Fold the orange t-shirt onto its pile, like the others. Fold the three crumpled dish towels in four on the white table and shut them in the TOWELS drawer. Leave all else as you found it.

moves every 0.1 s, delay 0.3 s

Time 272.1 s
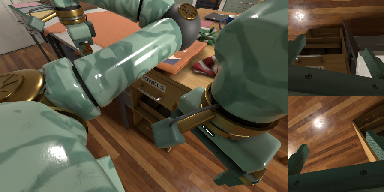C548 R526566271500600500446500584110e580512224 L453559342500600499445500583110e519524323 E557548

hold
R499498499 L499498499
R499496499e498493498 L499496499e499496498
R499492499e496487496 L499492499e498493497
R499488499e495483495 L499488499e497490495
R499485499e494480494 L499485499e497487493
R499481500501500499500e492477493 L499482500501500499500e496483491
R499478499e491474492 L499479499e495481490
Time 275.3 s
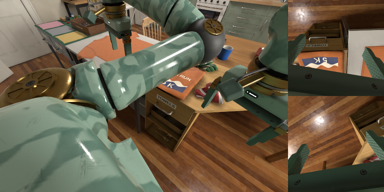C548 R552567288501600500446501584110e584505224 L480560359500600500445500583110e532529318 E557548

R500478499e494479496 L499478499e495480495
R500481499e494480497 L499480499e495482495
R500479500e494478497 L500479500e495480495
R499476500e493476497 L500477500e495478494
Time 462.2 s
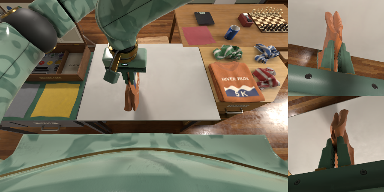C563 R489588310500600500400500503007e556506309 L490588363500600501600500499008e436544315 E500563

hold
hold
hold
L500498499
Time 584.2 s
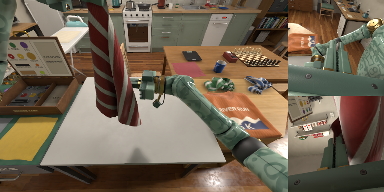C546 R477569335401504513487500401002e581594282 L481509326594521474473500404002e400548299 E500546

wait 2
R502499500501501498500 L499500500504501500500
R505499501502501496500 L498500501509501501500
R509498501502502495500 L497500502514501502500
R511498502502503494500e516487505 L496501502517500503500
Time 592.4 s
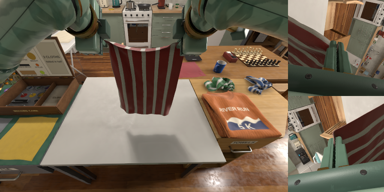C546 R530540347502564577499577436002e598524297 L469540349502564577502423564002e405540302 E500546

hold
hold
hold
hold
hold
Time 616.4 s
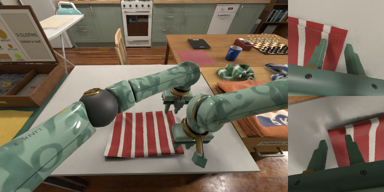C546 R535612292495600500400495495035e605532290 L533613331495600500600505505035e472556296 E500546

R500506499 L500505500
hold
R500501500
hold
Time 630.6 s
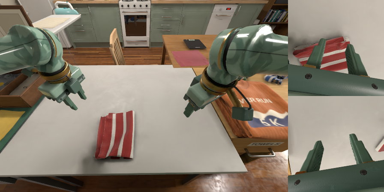C546 R542578309501599517412509453051e609529284 L442583321501600509536492593039e378537279 E500546

B503434501
B503431501
B503431501
B503433501
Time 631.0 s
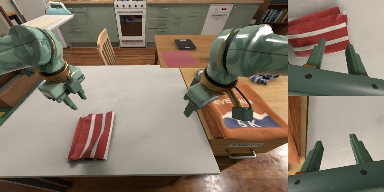C546 R542578309501599517412509453051e608529284 L442583321501600509536492593039e377537279 E500546

B503436501
B502441501
B502446501
L499499499 B502453501
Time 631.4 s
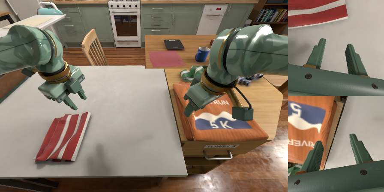C546 R542578309500599517412508453051e608529284 L442583321500600509536492593039e377537279 E500546

B502460500
B501469500
B501479500
B500489500
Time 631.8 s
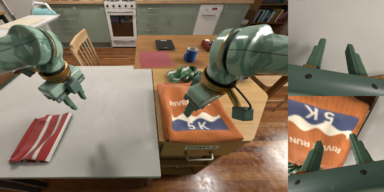C546 R542578309500599517412508453051e609529284 L442583321500600509536492593039e378537279 E500546

hold
hold
hold
hold
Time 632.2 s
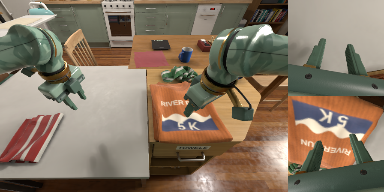C546 R542578309500599517412508453051e611529284 L442583321500600509536492593039e380537279 E500546

R501499501500500500497
R504497509500501500500
R508495519501502500500
R513493530501503501500
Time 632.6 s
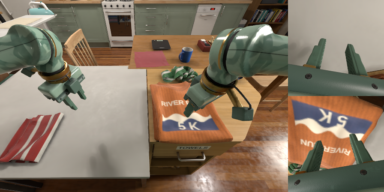C546 R542578309500599517412508453051e611529284 L442583321500600509536492593039e380537279 E500546

R516490537501504501500
R517489540501504501500
R517489541501504501496
R517490542502504501500
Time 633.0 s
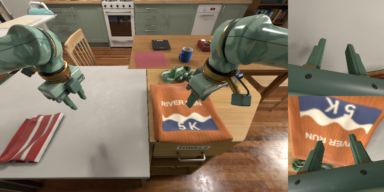C546 R546576319500598517411508456048e612530284 L442583321500600509536492593039e380537279 E500546

R518490542502504501496
R518489542502504500500
R517489541502505500500
R517489541502505501500
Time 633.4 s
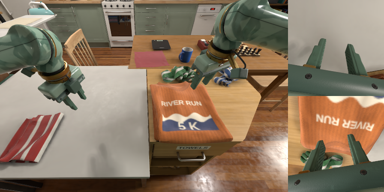C546 R553572336500598518408507461042e611530285 L442583321500600509536492593039e380537279 E500546

R517490540502504501500
R513492532501503501500
R509494522501502500497
R504496512
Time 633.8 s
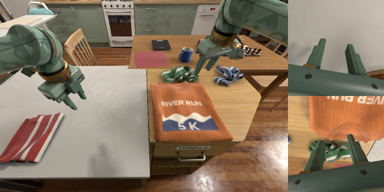C546 R561568354500598520406507468042e607530288 L442583321500600509536492593039e380537279 E500546

hold
R500499500
hold
hold
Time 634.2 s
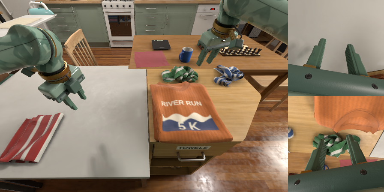C546 R564566362500598520405507470039e602530292 L442583321500600509536492593039e380537279 E500546

hold
R500502500 L500502500
R500510500e502512503 L500510500e499509503
R500520501e504521505 L500519500499500500500e498517505
R500528502499500500500e506524506 L500526501e497522506
R500525501e507522505 L500526501e497523506
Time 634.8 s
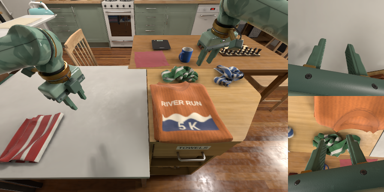C546 R564566362501598521405507470039e602530292 L442584322500600509536492593039e380537279 E500546

R500522498e508522505 L500524498e496524505
R500516498e508518504 L500517498e496520505
R500507498501500500500e506510503 L500508499501500500500e497513504
R500500498 L500501499
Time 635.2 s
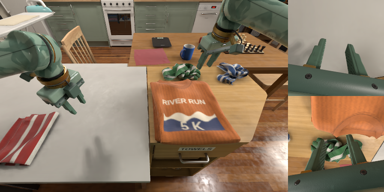C546 R564568358500598520405507470039e604531289 L442585317500600508536493593039e379537276 E500546

hold
hold
hold
R500501500
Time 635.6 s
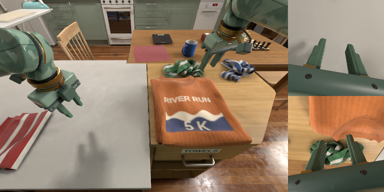C546 R564565353501598521405507470039e606528286 L442582313500600509536492593039e378535273 E500546

R500499499500499499500
R500499500501495499500 L500499499
R499500501502491498500
R498500502503488497500
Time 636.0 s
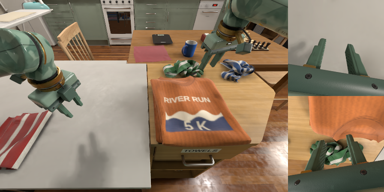C546 R564565353500598521405507470039e606528286 L442582313500600509536492593039e378536274 E500546

R497499504503486496500
R496500505503486496500
R497500506504486496500
R496500506504486496500
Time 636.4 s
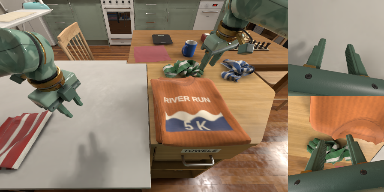C546 R564565354501597523409510459039e606529286 L442582313500600509536492593039e378536274 E500546

R496499507503485496500
R495500508503485496500
R495500509503486496500
R495500510504486496500
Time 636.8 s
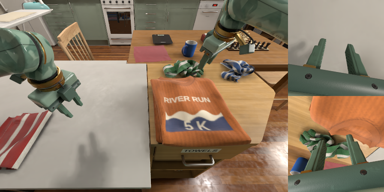C546 R562565357501596528420518442039e605531287 L442582313500600509536492593039e378536274 E500546

R494499510504486496500
R494499511503486497500
R494500511503486497500
R494500512504485496500
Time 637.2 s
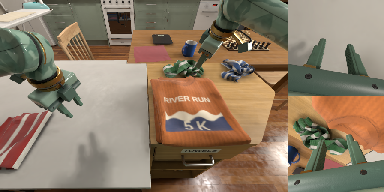C546 R560565361501595532436525427039e603533289 L442582313500600509536492593039e378536274 E500546

R494499512504485496500
R493499512503486496500
R493500512503486496500
R493501513504486496500
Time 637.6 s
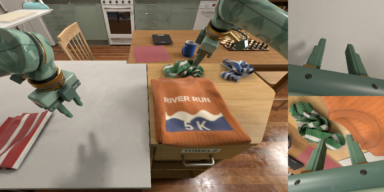C546 R558565366498593536454531417039e600536291 L442582313500600509536492593039e378536274 E500546

R493503514504486496500
R492506515504486496500
R491510517504486497500
R491514518504486496500
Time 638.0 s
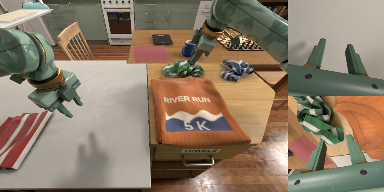C546 R555565371496592539475537411039e596537293 L442582313500600509536492593039e378536274 E500546

R491518520503486496500
R490520522503485496500
R489523522504486496500
R489524523504486496500
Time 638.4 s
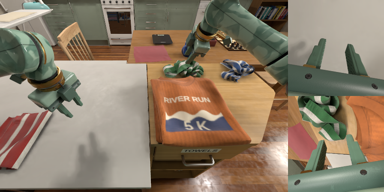C546 R551570379492590542496542409039e591541296 L442582313500600509536492593039e378536274 E500546

R490521520504487497500
R492516516503490498500
R496509509502495498500
R498503504501498499500
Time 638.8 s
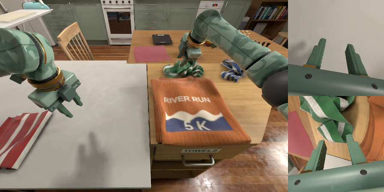C546 R547579388488589543517545412039e581545299 L442582313500600509536492593039e378536274 E500546

hold
hold
hold
R500502502502502501500
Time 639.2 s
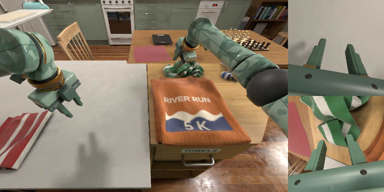C546 R545584393486589544527546416039e575546301 L442582313500600509536492593039e378536274 E500546

R499505505503504501497
R498509507504506501500
R498512508504507501500
R498514507505508501500
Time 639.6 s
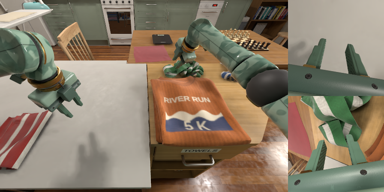C546 R545585394486588546525548416039e575546301 L442582313500600509536492593039e378536274 E500546

R499514506505507501500
R500515504503504501500
R501515503501501500497
R500511502
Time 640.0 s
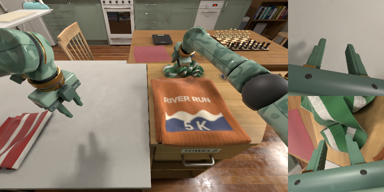C546 R544590397490584553516554417036e574549301 L442582313500600509536492593039e378536274 E500546

R500508500500500500500
hold
hold
R500499500
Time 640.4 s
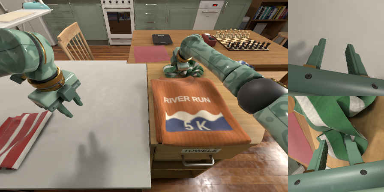C546 R544596398491584554514555418033e572552300 L442582313500600509536492593039e378536274 E500546

hold
hold
hold
R500500499
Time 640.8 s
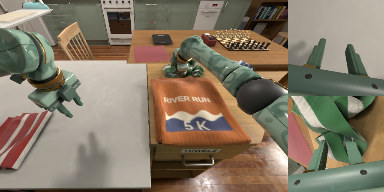C546 R544597399491584554514555418033e572553300 L442582313500600509536492593039e378536274 E500546

R500502499
R500503499
R500503499
R500503499
R500503500
R500503500
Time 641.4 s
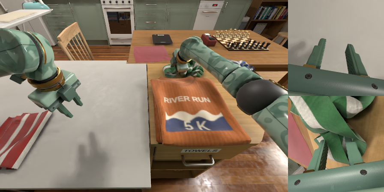C546 R544598398491584554514555418033e572553300 L442582313500600509536492593039e378536274 E500546

R500503499
R500499499
hold
hold
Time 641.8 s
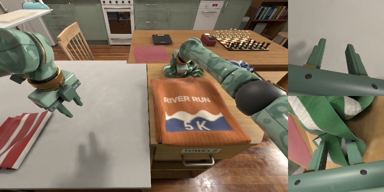C546 R544599399491584554514555418033e572554300 L442582313500600509536492593039e378536274 E500546

hold
hold
hold
R500499501
R499499503501500500500
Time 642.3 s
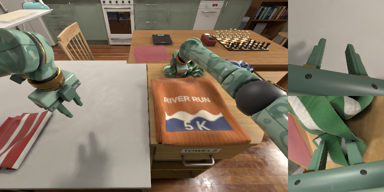C546 R544599398491584554514555418033e572554300 L442582313500600509536492593039e378536274 E500546

R499499504502500500500
R499499505502500500500
R500499506502500501500
R500499506503500501500
R499499506
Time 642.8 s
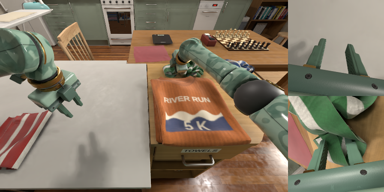C546 R544599400491583555514556418033e570553300 L442582313500600509536492593039e378536274 E500546

R499499506502500500500
R499499505502500500500
R500499503
R500499501501500500500
